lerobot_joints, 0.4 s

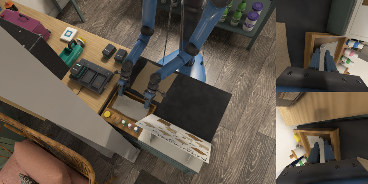R joints -3 16 82 -3 -56 -86, 683 -188 889, 67 0 -74, -74 0 -67, 18. L joints -22 22 72 -18 -56 -63, 683 28 888, 67 0 -74, 74 -1 67, 18. Torso joints 723. Base. Camera 1029 385 2278, -27 -31 -91, -49 86 -14
{"right_j1.pos": -3.4, "right_j2.pos": 15.7, "right_j3.pos": 82.0, "right_j4.pos": -2.8, "right_j5.pos": -55.5, "right_j6.pos": -85.6, "right_grip.pos": 19, "left_j1.pos": -22.3, "left_j2.pos": 22.2, "left_j3.pos": 72.4, "left_j4.pos": -17.6, "left_j5.pos": -56.0, "left_j6.pos": -63.3, "left_grip.pos": 19, "t1.pos": 723.3, "forward.pos": 0.0, "left.pos": 0.0, "turn_left.pos": 0.0}

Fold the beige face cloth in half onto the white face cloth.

{"right_j1.pos": -3.5, "right_j2.pos": 14.1, "right_j3.pos": 86.9, "right_j4.pos": -2.8, "right_j5.pos": -58.7, "right_j6.pos": -85.7, "right_grip.pos": 19, "left_j1.pos": -22.8, "left_j2.pos": 20.4, "left_j3.pos": 77.7, "left_j4.pos": -17.3, "left_j5.pos": -59.4, "left_j6.pos": -64.0, "left_grip.pos": 19, "t1.pos": 723.3, "forward.pos": 0.1, "left.pos": 0.1, "turn_left.pos": 0.0}
